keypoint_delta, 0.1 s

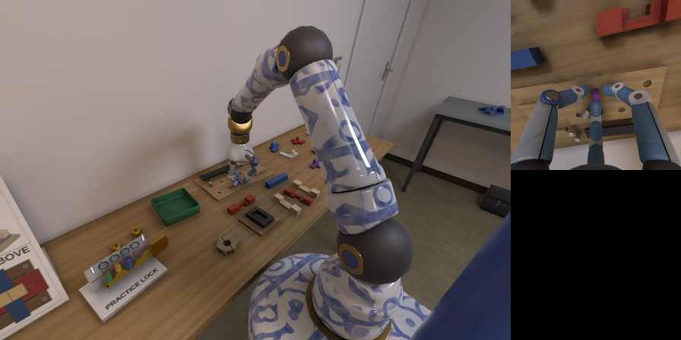R -29 501 720, 1 100 -1, -100 1 -5, 23, tips 0 -19 147, 17 10 147, -17 10 147. Base. Camera 529, 3 54 84, 100 -5 0

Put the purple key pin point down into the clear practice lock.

R500500500490500499509500500t500504500i496497500m504497500 B500500500
